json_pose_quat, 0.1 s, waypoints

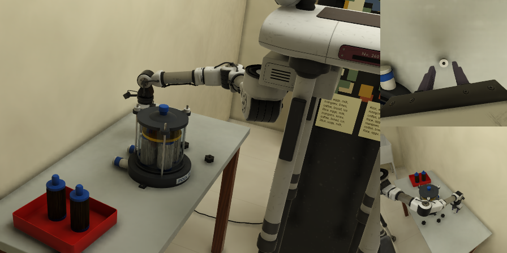R 785 -270 44, 2 0 -100, 32 -95 1, 42. Base. Camera -6 1224 880, 32 -84 -43, -91 -40 9
{"arm": {"position": [0.785, -0.270, 0.044], "rotation": [0.003, 0.987, 0.162, 0.007], "gripper": 0.042}, "base": [0.000, 0.000, 0.000]}

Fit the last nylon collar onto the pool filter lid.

{"arm": {"position": [0.784, -0.269, 0.037], "rotation": [0.003, 0.987, 0.159, 0.003]}}
